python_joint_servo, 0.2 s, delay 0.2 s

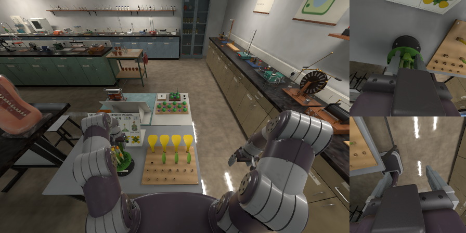R joints 36 7 41 105 0 27 -36, 315 -374 230, 0 0 -100, 0 -100 0, 94. L joints 24 51 24 64 -5 48 -20, 476 388 146, -15 1 -99, 0 -100 -1, 40. Torso joints 832. Base. Camera 25 0 899, 71 0 -70, 0 -100 0
right.servo_j([0.631, 0.128, 0.721, 1.829, -0.001, 0.465, -0.631])
right.gripper.move(0.094)
left.servo_j([0.415, 0.893, 0.420, 1.117, -0.093, 0.846, -0.343])
left.gripper.move(0.040)
torso.move(0.832)
base.move(0.000, 0.000, 0.000)

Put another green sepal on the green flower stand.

right.servo_j([0.632, 0.128, 0.721, 1.829, 0.000, 0.465, -0.632])
left.servo_j([0.350, 0.725, 0.410, 1.214, -0.082, 0.926, -0.295])
